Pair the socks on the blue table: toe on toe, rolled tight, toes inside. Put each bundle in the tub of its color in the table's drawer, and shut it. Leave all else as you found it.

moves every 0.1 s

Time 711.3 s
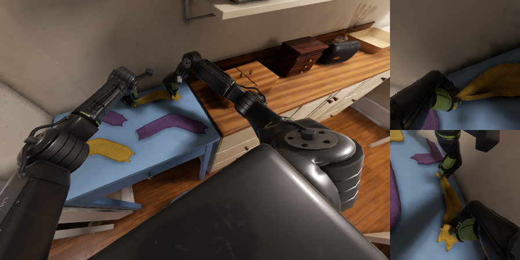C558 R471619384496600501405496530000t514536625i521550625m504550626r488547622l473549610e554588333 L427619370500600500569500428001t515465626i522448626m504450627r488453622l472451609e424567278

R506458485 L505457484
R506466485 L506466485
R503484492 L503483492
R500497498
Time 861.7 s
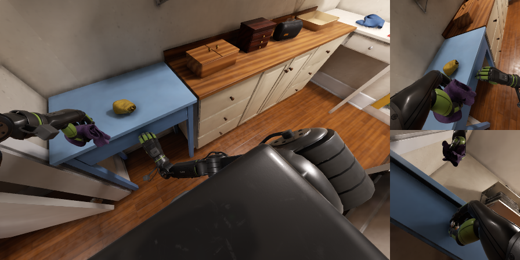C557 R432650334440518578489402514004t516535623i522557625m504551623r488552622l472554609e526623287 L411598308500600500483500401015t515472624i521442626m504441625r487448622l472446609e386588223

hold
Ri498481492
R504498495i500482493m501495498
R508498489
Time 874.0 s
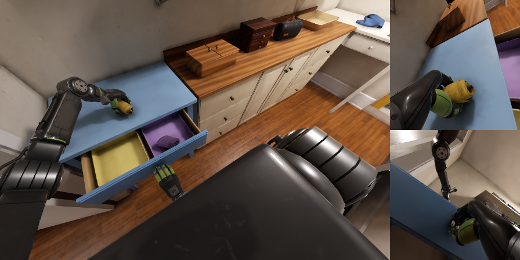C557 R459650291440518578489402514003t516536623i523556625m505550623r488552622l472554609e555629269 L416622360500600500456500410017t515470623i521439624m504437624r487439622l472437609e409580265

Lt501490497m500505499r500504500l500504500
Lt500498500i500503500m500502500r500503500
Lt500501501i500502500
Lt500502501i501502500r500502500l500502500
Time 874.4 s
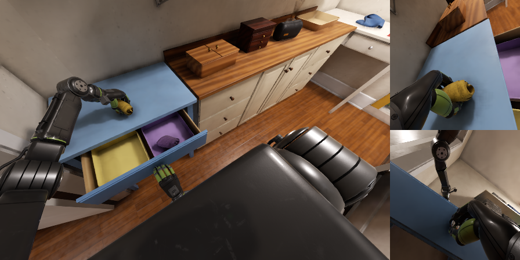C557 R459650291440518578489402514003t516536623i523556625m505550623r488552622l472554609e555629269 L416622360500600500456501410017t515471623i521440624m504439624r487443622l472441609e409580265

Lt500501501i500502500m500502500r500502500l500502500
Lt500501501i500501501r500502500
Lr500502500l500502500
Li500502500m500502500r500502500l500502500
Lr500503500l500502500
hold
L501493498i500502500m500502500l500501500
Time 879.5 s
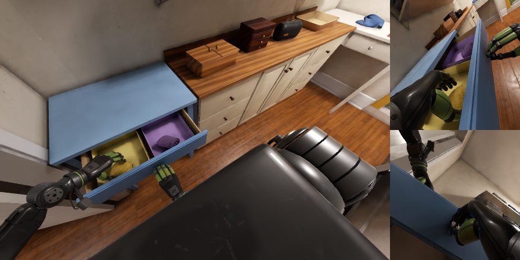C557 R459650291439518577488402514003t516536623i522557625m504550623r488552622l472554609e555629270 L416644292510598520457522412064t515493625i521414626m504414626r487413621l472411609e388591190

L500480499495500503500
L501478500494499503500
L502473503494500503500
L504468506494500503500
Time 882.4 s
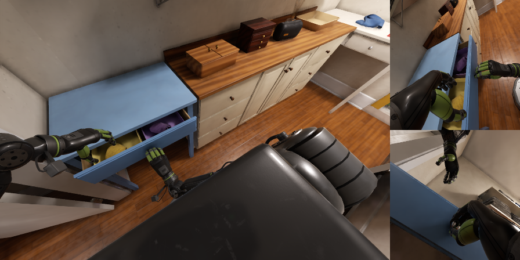C557 R444650314439518577488402513002t515536623i521556624m504549622r488552622l472554609e542628281 L419611298500600501457501410064t515493625i521414626m504414626r487413621l472411609e382584210

R479494535 L501501500
R481494531
R484493526
R488493521
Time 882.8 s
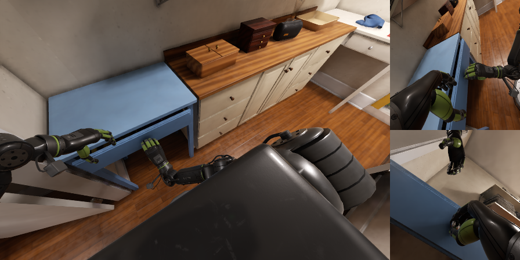C557 R437650326439517577489401513002t515536623i521556624m504549622r488552622l472554609e533625286 L419611298501600501457501410064t515493625i521414626m504414626r487413621l472411609e382584209

R490493517
R494493511
hold
hold
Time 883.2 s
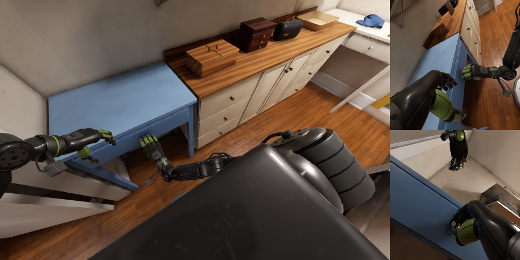C557 R434650330439517577489401513002t515535623i521556624m504549622r488552622l472554609e530624287 L420611298501600500457501410064t515493625i521414626m504414626r487413621l472411609e382584209

hold
hold
hold
R498493505
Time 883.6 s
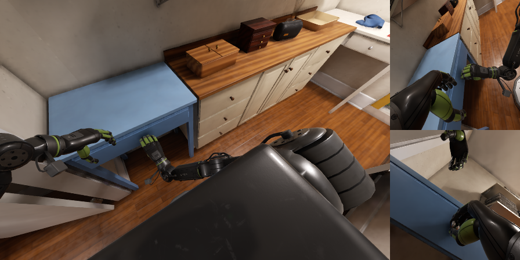C557 R434650330439517577489401513002t515535623i521556624m504549622r488552622l472554609e529624287 L419611298501600500457501410064t515493625i521414626m504414626r487413621l472411609e382584209

R497494506
R496494507
R496494507
R496494507
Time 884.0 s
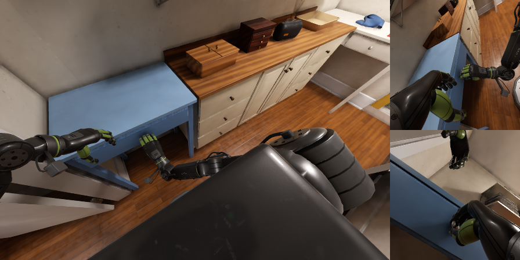C557 R433650332439517577489401513002t515535623i521556624m504549622r488552622l472554609e528624288 L419611298501600501457501410064t515493625i521414626m504414626r487413621l472411609e382584209

R496494508
R496494508
R496494507
R496495507
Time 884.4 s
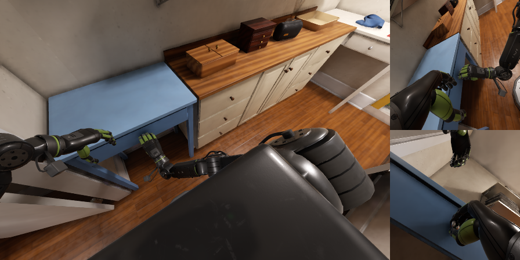C557 R432650334439517577489401513002t515535623i521556624m504549622r488552622l472554609e526623288 L419611298501600500457501410064t515493625i521414626m504414626r487413621l472411609e382584209

R496495507
R496495507
R501501500500500500500
Ri499485494m500501501
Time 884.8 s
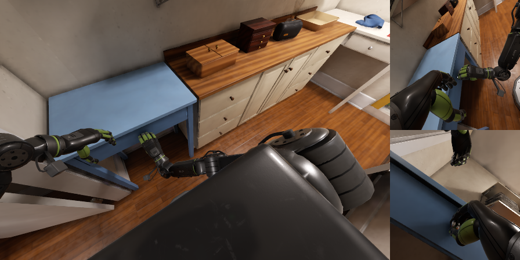C557 R432650335438516577489401512003t515536622i521558625m504550623r488552622l472554609e524622289 L419611298501600501457501410064t515493625i521414626m504414626r487413621l472411609e382584210

hold
R500499500
Rt503528486m500498499
hold
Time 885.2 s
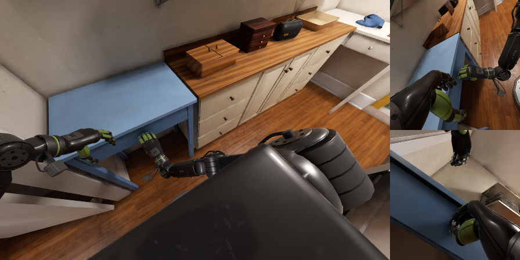C557 R432651335439517577489401512002t516537622i522557625m504550623r488552622l472554609e524622288 L419611298501600500457501410064t515493625i521414626m504414626r487413621l472411609e382584209

Rt502525489i498486494
Rt501512496i499494498m500499500
R501498499t500499500i500501500m500501500
Rt500498500i500503501m500503501r500503500l500503500
Rt500497499i500505500m500506500r500505500l500505500
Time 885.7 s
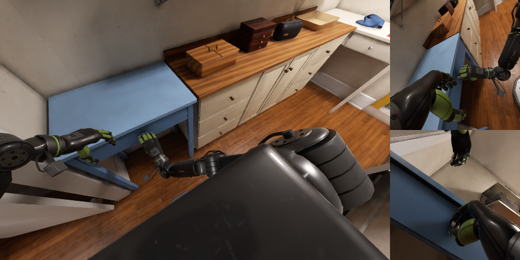C557 R432650335439517577489401513005t516534623i522558625m504550622r488552622l472554609e525622288 L419611298501600500457501410064t515493625i521414626m504414626r487413621l472411609e382584209

Rt500489500i500515500m499522502r500517500l499515500
Rt499479501i499524500m499530502r500520500l499521501
Rt499479501i500519501m501527502
Rt499491501i499514500m501515501r500512500l500513500
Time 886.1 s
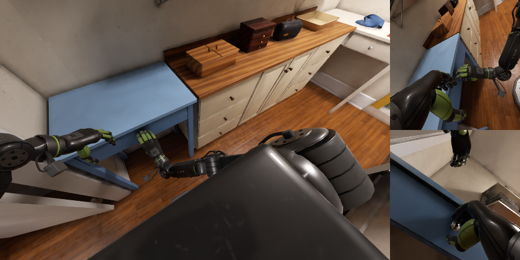C557 R431650334438517577489401513040t515519624i522574625m503572624r488570622l471572610e525623288 L419611298501600501457501410064t515493625i521414626m504414626r487413621l472411609e382584210

Ri499508500m502509501l501506499
Rt500503500m501507501
Ri499504500l501501500
R500501502m500505502
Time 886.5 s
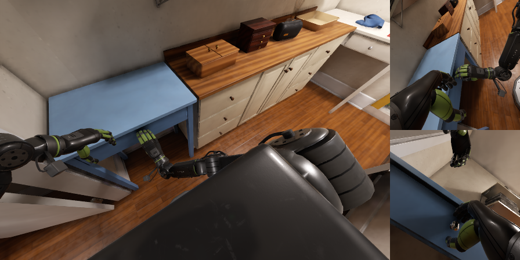C557 R432650334438516577490401512052t515515624i521583625m505580624r488579622l472581609e525623288 L419611298501600501457501410064t515493625i521414626m504414626r487413621l472411609e382584210

Ri499502500
R501501502i500500501m500504503
R501501502i500499501
R501501502i501495500
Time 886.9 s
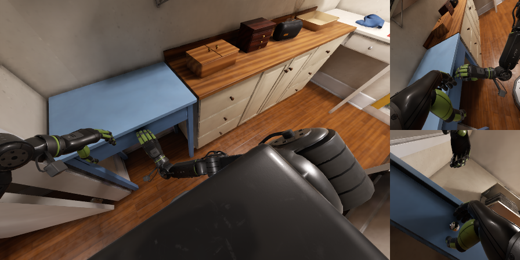C557 R432650334438516577490401512052t515515624i520584626m505579625r488579622l472581609e525623288 L419611298501600501457501410064t515493625i521414626m504414626r487413621l472411609e382584210

R501501502i501494500m499504502
hold
R501501502
hold
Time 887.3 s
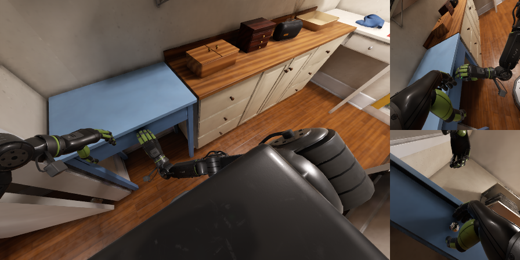C557 R432649333438516577490401512049t515515624i521578625m504578626r488579622l472581609e526623288 L419611298501600501457501410064t515493625i521414626m504414626r487413621l472411609e382584210

R502501502
R502501501
R506502493
R513501482
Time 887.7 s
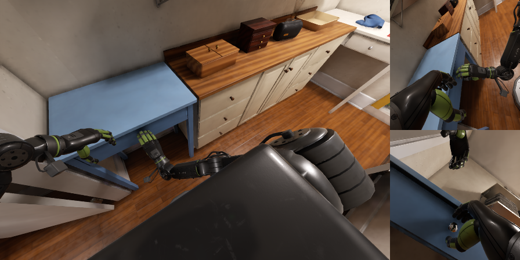C557 R434649331439517577489401513051t515515624i521578625m504582627r488579622l472581609e528623288 L419611298501600501457501410064t515493625i521414626m504414626r487413621l472411609e382584209

R518501474m500498499
R519501473m500496499
R518501473m500496499
R517500473m500498499
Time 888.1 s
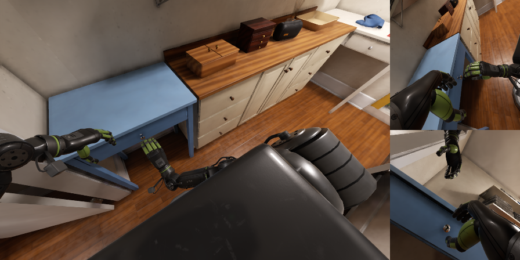C557 R442649319439517577489401513049t515515624i521578625m504579626r488579622l472581609e538627284 L419611298501600501457501410064t515493625i521414626m504414626r487413621l472411609e382584210

R512500481
R505501493
hold
R500501500
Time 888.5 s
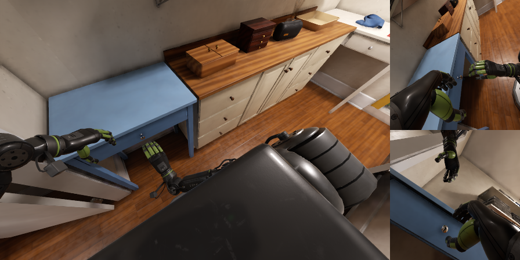C557 R444649316439517577489401513049t515515624i521578625m504578625r488579622l472581609e542627282 L419611298501600501457501410064t515493625i521414626m504414626r487413621l472411609e382584210

hold
hold
hold
hold
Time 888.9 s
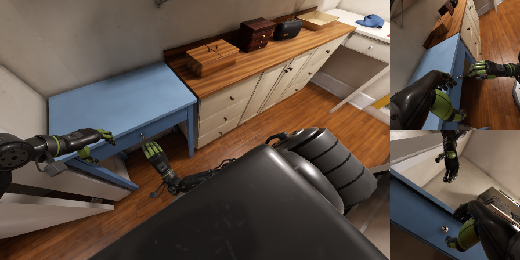C557 R444649316439517577489401513049t515515624i521578625m504578625r488579622l472581609e541627282 L419611298501600501457501410064t515493625i521414626m504414626r487413621l472411609e382584210

hold
hold
hold
hold
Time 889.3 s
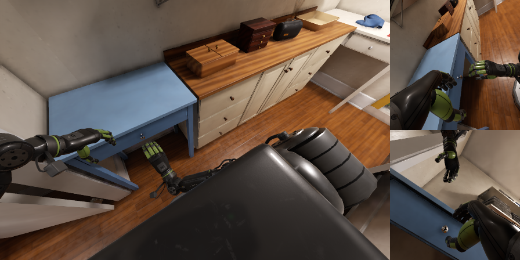C557 R444649316439517577489401513049t515515624i521578625m504578625r488579622l472581609e541627282 L419611298501600501457501410064t515493625i521414626m504414626r487413621l472411609e382584210

done
